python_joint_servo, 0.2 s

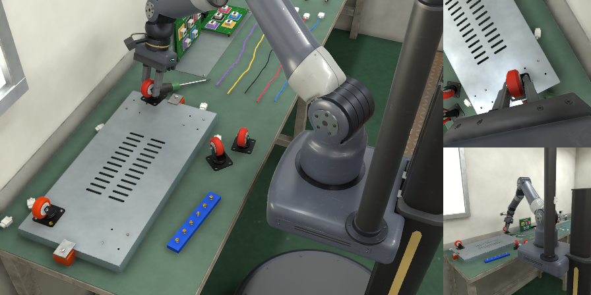R joints 19 55 68 23 63 73, 592 -99 74, 6 35 -93, 97 -23 -3, 28. Torso joints 582. Base. Camera -57 944 1049, 27 -66 -70, -92 -39 0
arm.servo_j([0.330, 0.962, 1.180, 0.404, 1.097, 1.272])
arm.gripper.move(0.028)
torso.move(0.582)
base.move(0.000, 0.000, 0.000)

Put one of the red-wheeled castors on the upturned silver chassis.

arm.servo_j([0.300, 1.084, 0.950, 0.408, 1.249, 1.161])
arm.gripper.move(0.001)
